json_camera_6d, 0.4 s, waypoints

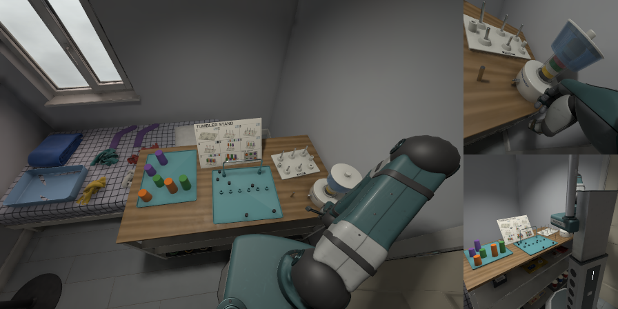R 451 300 844, 0 61 79, 72 -55 42, 24, tips 15 27 125, 23 66 125, 6 66 126. Base. Camera 959, 0 -61 -79
{"arm": {"position": [0.451, 0.300, 0.844], "rotation": [-0.694, -0.568, 0.442, 0.720, -0.552, 0.421], "gripper": 0.024, "thumb": [0.015, 0.027, 0.125], "index": [0.023, 0.066, 0.125], "middle": [0.006, 0.066, 0.126]}, "base": [0.000, 0.000, 0.000]}

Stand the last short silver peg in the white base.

{"arm": {"position": [0.352, 0.199, 0.932], "rotation": [-0.913, -0.326, 0.245, 0.408, -0.726, 0.553], "gripper": 0.024, "thumb": [0.015, 0.027, 0.125], "index": [0.023, 0.067, 0.125], "middle": [0.006, 0.066, 0.126]}, "base": [0.000, 0.000, 0.001]}
